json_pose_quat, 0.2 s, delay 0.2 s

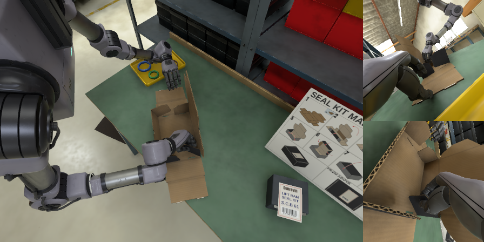R 344 -102 47, 47 -21 -86, 43 90 1, 0, tips 13 41 122, 21 54 125, 5 51 124, -11 50 120, -28 47 109. L 352 252 38, -2 -69 -72, 1 72 -69, 46, tips 14 -13 125, 23 -74 126, 5 -75 125, -13 -75 122, -34 -75 110. Base. Camera 275 -452 841, 8 52 -85, 96 -26 -6
{"right": {"position": [0.344, -0.102, 0.047], "rotation": [0.260, 0.215, 0.940, -0.052], "gripper": 0.000, "thumb": [0.013, 0.041, 0.122], "index": [0.021, 0.054, 0.125], "middle": [0.005, 0.051, 0.124], "ring": [-0.011, 0.050, 0.120], "little": [-0.028, 0.047, 0.109]}, "left": {"position": [0.352, 0.252, 0.038], "rotation": [0.005, -0.009, -0.928, 0.373], "gripper": 0.046, "thumb": [0.014, -0.013, 0.125], "index": [0.023, -0.074, 0.126], "middle": [0.005, -0.075, 0.125], "ring": [-0.013, -0.075, 0.122], "little": [-0.034, -0.075, 0.110]}, "base": [0.000, 0.000, 0.000]}

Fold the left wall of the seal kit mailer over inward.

{"right": {"position": [0.339, -0.103, 0.034], "rotation": [0.250, 0.209, 0.944, -0.055], "thumb": [0.020, 0.077, 0.102], "index": [0.019, 0.032, 0.113], "middle": [0.005, 0.042, 0.119], "ring": [-0.011, 0.050, 0.119], "little": [-0.028, 0.048, 0.109]}, "left": {"position": [0.350, 0.245, 0.037], "rotation": [0.005, -0.009, -0.922, 0.386], "gripper": 0.031, "thumb": [0.015, -0.016, 0.125], "index": [0.023, -0.070, 0.126], "middle": [0.005, -0.071, 0.126], "ring": [-0.013, -0.071, 0.122], "little": [-0.033, -0.071, 0.110]}}
